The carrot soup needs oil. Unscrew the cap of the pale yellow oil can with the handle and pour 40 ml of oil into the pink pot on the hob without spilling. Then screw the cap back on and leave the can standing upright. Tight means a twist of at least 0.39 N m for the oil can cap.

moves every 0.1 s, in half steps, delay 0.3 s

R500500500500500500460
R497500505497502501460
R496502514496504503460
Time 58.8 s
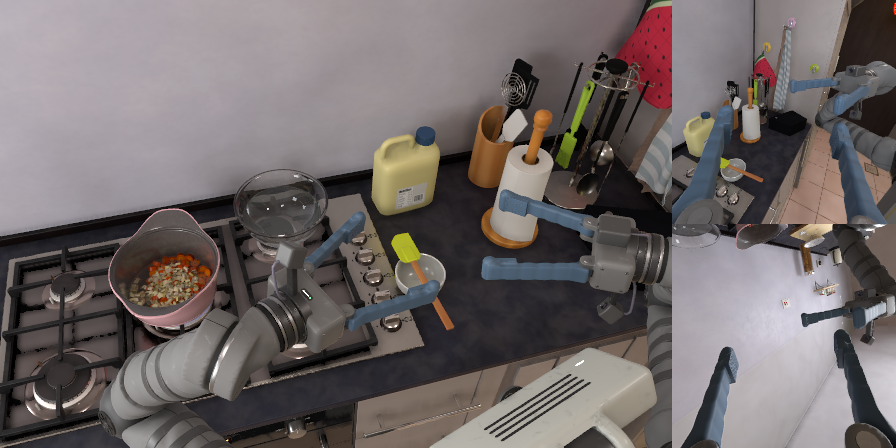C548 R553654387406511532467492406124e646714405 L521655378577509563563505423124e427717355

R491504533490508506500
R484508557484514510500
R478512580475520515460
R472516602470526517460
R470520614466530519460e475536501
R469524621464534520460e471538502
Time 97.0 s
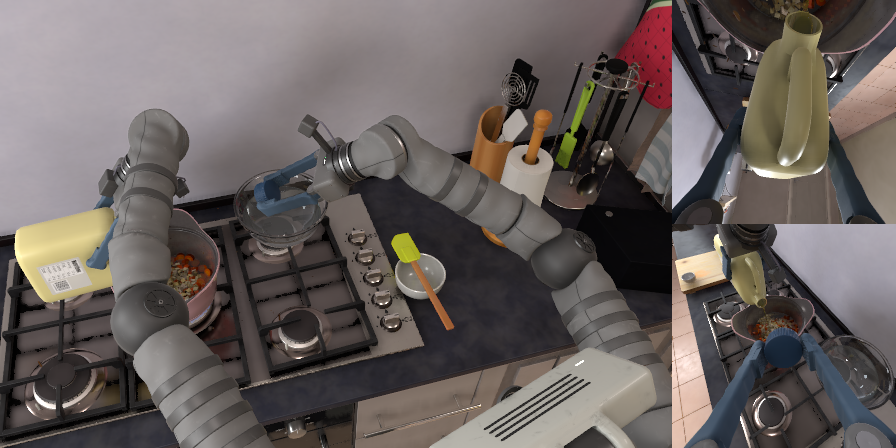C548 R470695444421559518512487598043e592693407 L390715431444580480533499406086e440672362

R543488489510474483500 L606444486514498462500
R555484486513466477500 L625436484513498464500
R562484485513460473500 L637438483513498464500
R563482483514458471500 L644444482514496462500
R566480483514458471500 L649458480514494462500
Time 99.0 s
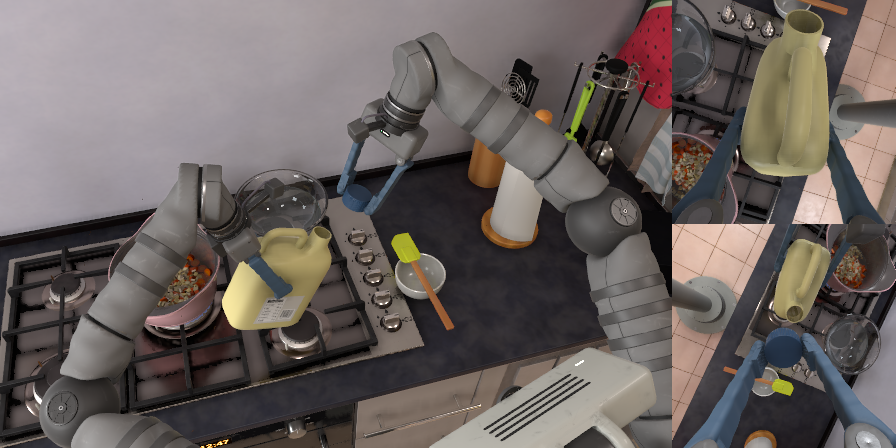C548 R511687434468594491422479559043e595660397 L476721421536592519544501410086e417696342

R568502488514460471500 L641494502523490456500
R563500488513462473500 L631492504522490457500
R551500491510470478500 L605492503519492465500
R537500493508478484500 L579494502515496474500
R522500495 L546494502509498482500
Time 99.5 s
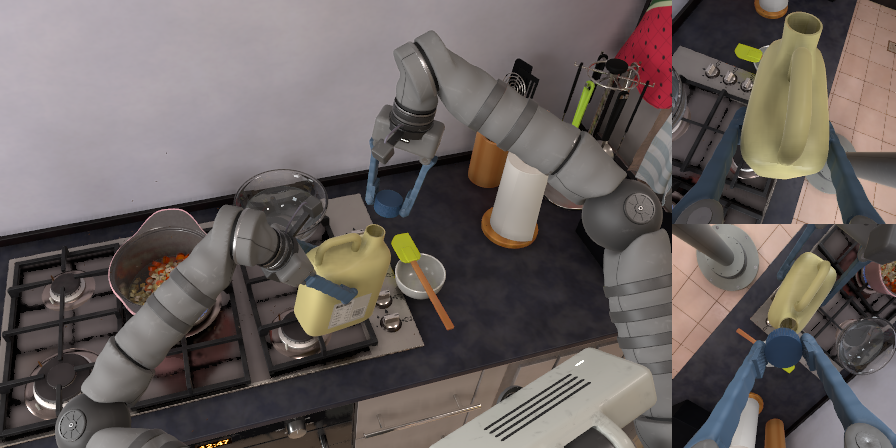C548 R524687431489599495406491533043e598652393 L504722420557575533549501413086e417710342

R510500498503494495500 L524496500
hold
hold
R500500500
L500500500
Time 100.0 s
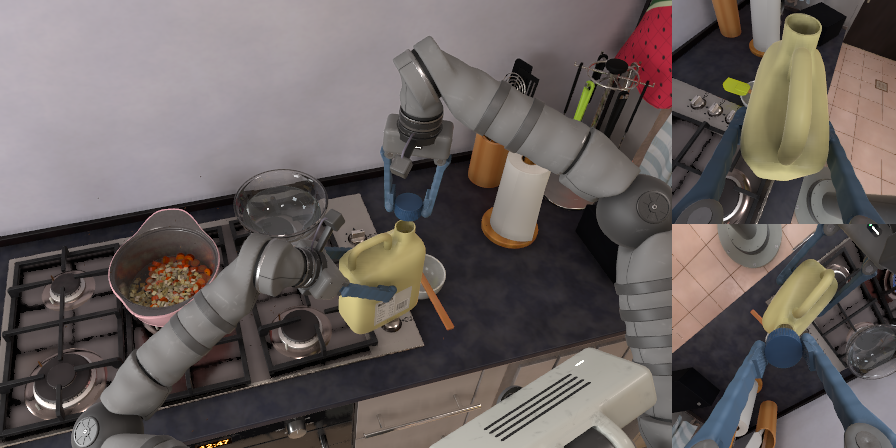C548 R531687430500600500402500519043e601648391 L519721421568561542552500415086e419719344

hold
hold
L500500500
L500500500
hold
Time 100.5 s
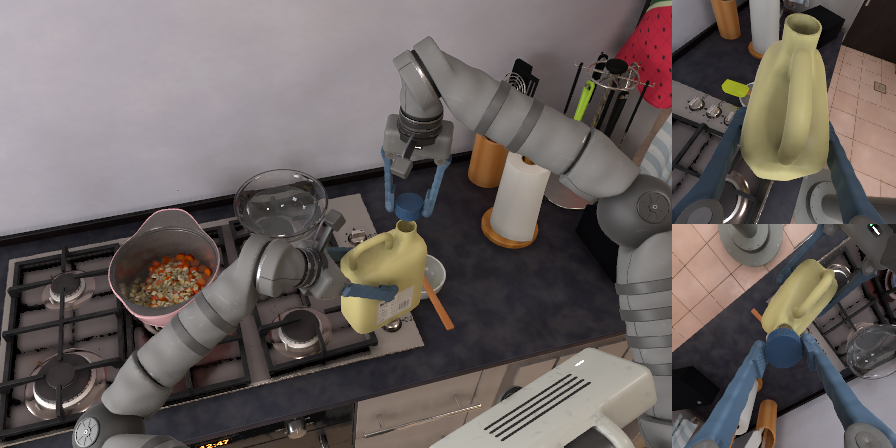C548 R532687430500600500402500519043e601648391 L519721421568560542552500415086e419719344

L500500500
hold
hold
hold
hold
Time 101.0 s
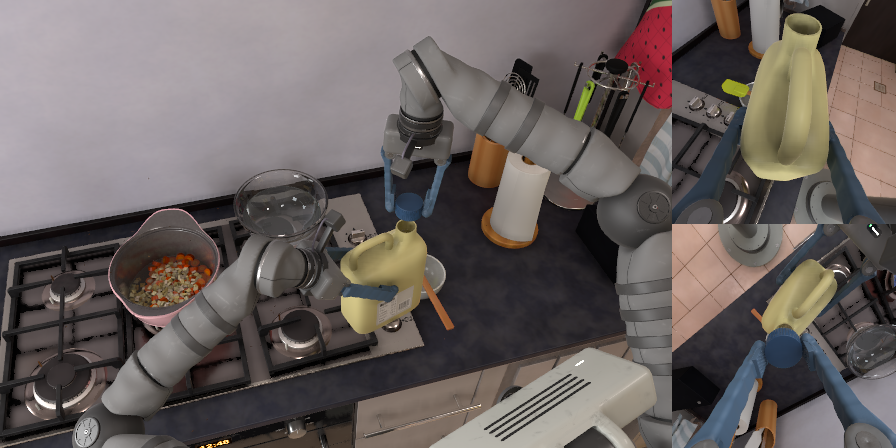C548 R532687430500600500402500519043e601648391 L519721421568560542552500415086e419719344

hold
hold
hold
hold
hold
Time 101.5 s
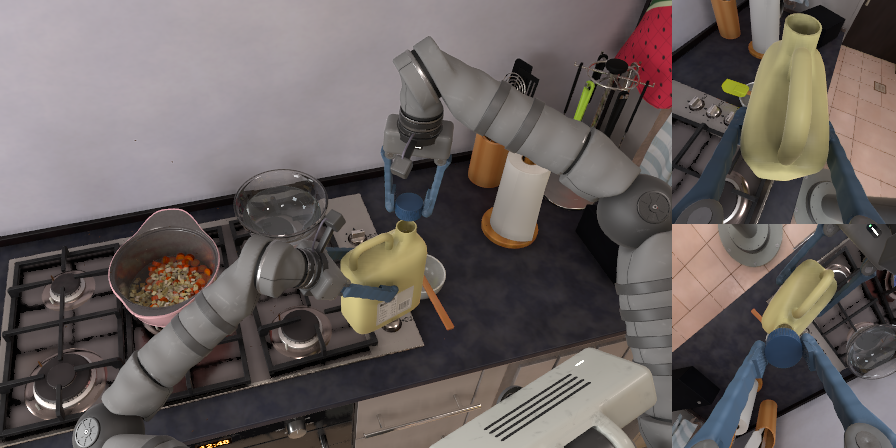C548 R532687430500600500402500519043e601648391 L519721421568560542552500415086e419719344

hold
hold
hold
hold
hold
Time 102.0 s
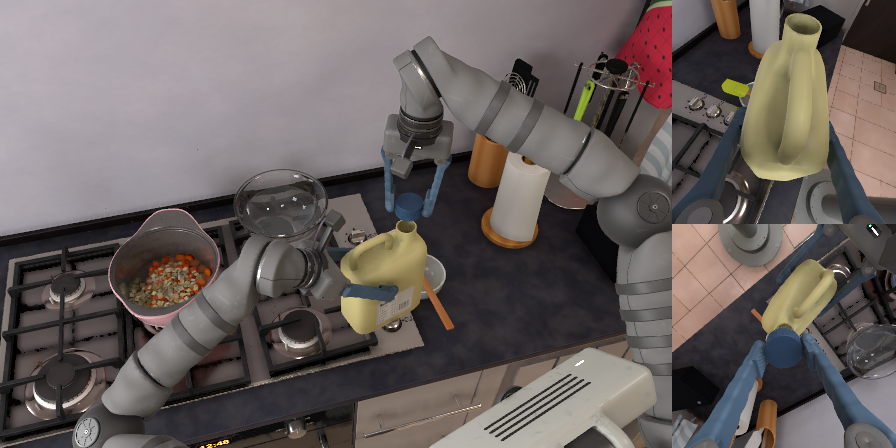C548 R532687430500600500402500519043e601648391 L519721421568560542552500415086e419719344

hold
hold
hold
hold
hold
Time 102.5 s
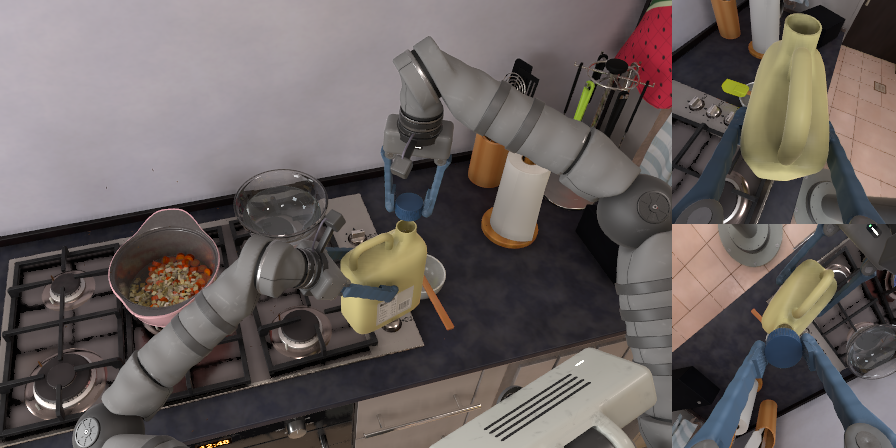C548 R532687430500600500402500519043e601648391 L519721421568560542552500415086e419719344

hold
hold
hold
hold
hold
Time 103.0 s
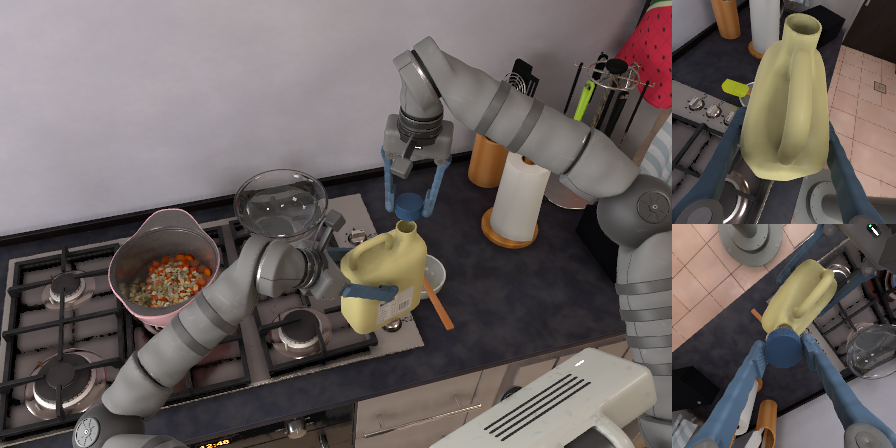C548 R532687430500600500402500519043e601648391 L519721421568560542552500415086e419719344

hold
hold
hold
R500510500 L498498499
R500524500
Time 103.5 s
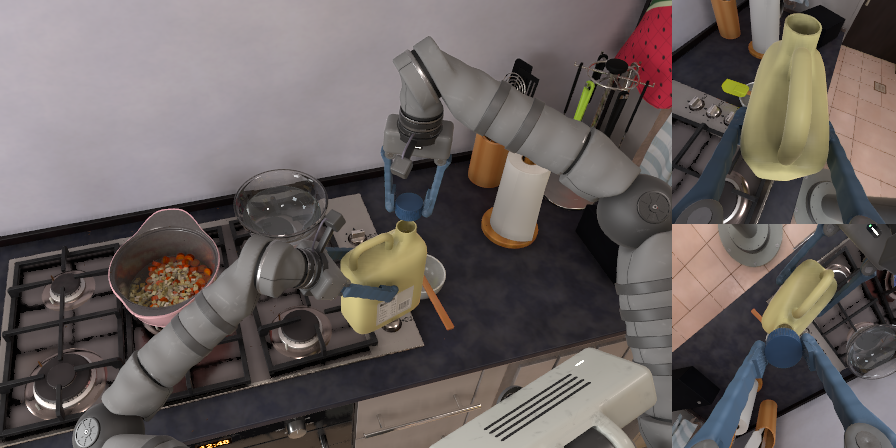C548 R532687430500600500402500519043e601648391 L519721421568560542552500415086e419719344

R500540500 L496496498499500502500
R500550500 L496496498498500504500
R500548500
R500540500
R500528500
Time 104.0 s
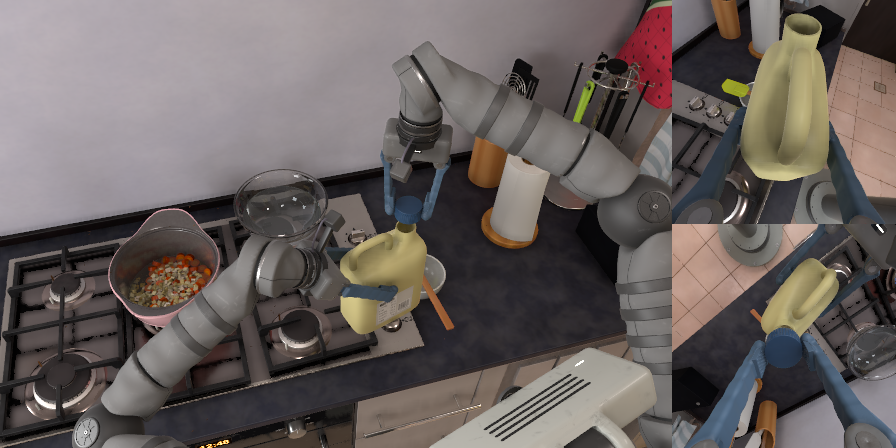C548 R531689430500600500402500519043e602649392 L519721421568560542552500415086e419719344

R500518500
R500510500
hold
hold
hold
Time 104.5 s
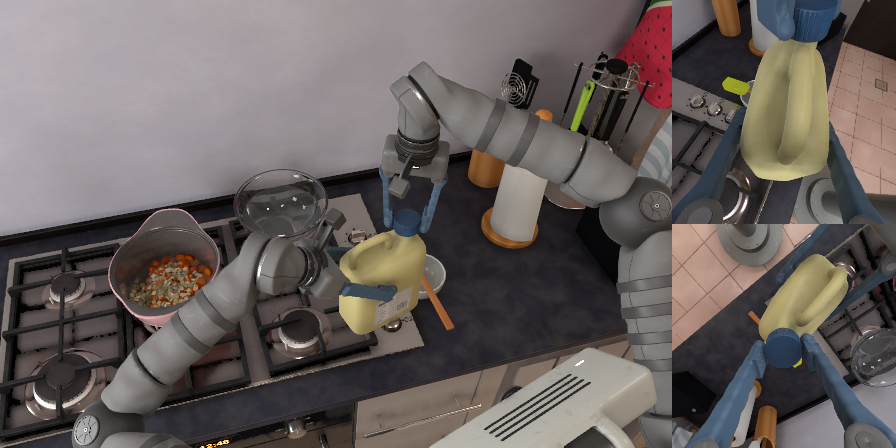C548 R532697430500600500402500519043e604653395 L519721421567562541552500415086e419718344

hold
hold
hold
L499496497
hold
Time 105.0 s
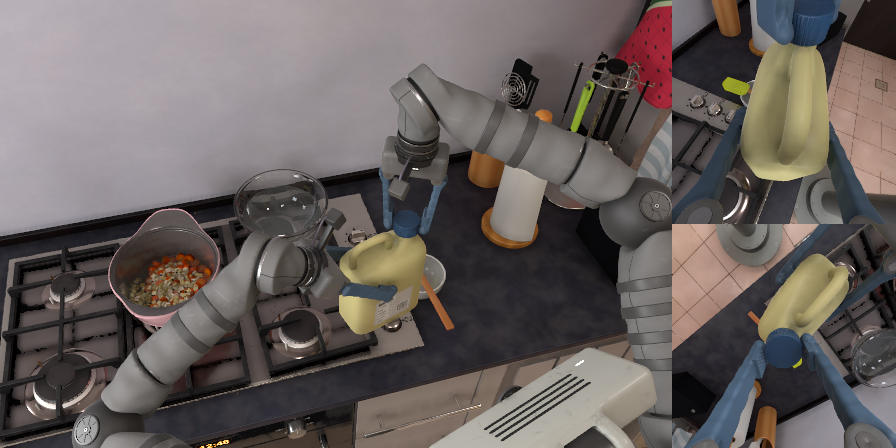C548 R531697430500600500402500519043e605654396 L519721421567562541552500415086e419718344

hold
L500498500
hold
hold
hold
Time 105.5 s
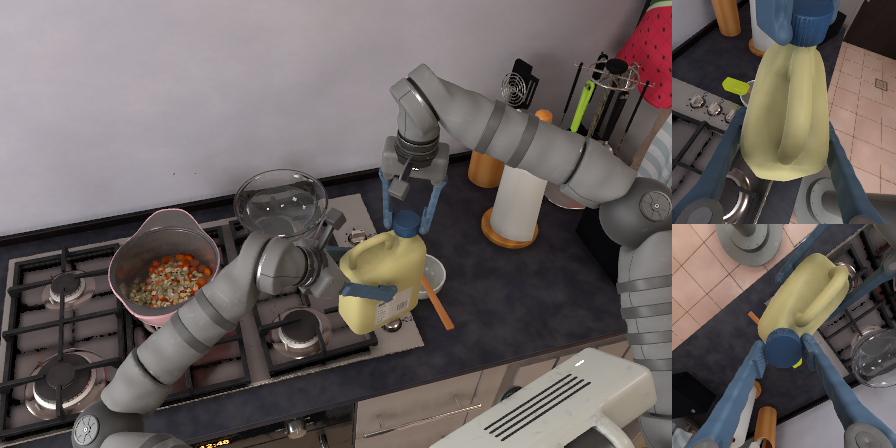C548 R531697430500600500402500519043e605654396 L519721420567562541552500415086e419718344

hold
hold
hold
hold
hold
